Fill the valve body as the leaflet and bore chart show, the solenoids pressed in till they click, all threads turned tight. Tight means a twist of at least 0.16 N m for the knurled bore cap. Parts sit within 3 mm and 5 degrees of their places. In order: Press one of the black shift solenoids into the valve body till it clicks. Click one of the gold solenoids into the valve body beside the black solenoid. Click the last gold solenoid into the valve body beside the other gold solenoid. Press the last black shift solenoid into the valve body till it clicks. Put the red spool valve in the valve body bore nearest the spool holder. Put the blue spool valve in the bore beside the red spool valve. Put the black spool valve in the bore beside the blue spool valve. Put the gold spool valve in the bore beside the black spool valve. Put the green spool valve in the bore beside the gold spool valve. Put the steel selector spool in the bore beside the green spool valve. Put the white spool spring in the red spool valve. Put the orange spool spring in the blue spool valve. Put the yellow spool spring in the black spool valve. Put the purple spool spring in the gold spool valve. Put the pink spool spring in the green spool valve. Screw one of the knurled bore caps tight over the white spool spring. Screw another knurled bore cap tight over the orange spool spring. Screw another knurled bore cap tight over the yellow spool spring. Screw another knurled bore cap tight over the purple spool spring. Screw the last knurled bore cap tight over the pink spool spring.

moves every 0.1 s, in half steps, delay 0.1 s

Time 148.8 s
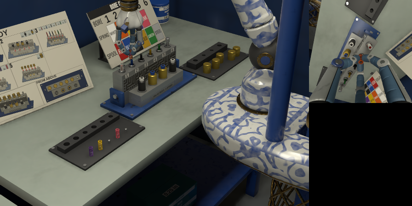C531 R480684643501600499421501561007t500490646i510506647m488506646e547590609

R502510526502500500500
R500514508
R500510500e492502494
hold
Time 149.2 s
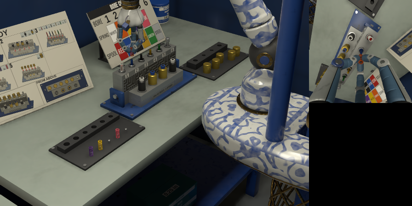C531 R480686647501600499421501561007t500490646i510506647m488506646e545591610

hold
hold
hold
Rt500506497i490493494m511495494
hold
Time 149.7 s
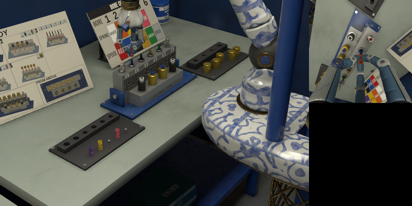C531 R480686646501600500421501561007t500490646i510506647m488506646e545591609

hold
R500502500
R500506500
R500510498
